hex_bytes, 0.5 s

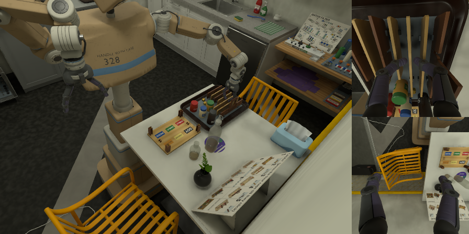R -285 541 584, 0 100 0, 78 0 62, 126, tips 0 -74 146, 0 74 147. L 406 935 1092, -2 100 2, 66 3 -75, 13, tips 0 15 146, 0 -14 147. Base. Camera 1947, 5 72 69, 100 -6 0

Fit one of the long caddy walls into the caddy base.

800800800800800800000800800800800800800800800800800800800FFF80079D7E38008797D8800800800
